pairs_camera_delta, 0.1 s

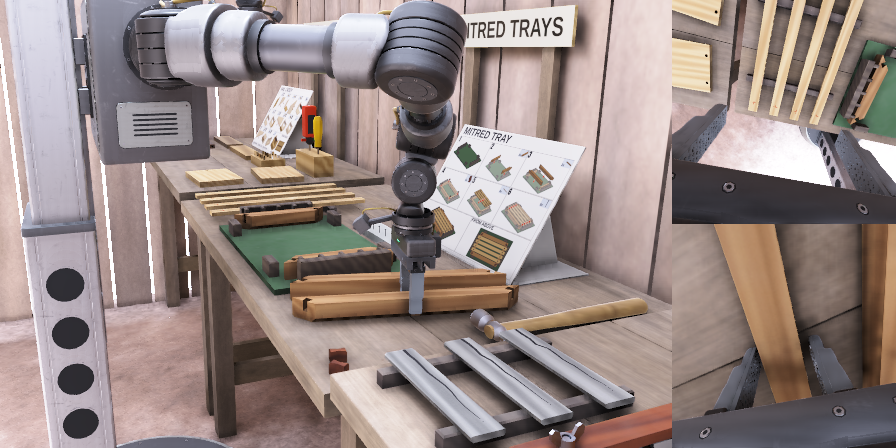R 127 128 1098, 0 97 26, -15 -25 96, 49. L -230 -428 1765, 0 97 26, 37 24 -90, 110. Base. Camera 434, 0 -97 -26

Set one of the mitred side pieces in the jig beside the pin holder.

R: position x=+0 y=+0 z=+0 rotation rx=+0.0 ry=+0.1 rz=-0.1 grip=-22 | L: position x=+0 y=+0 z=+0
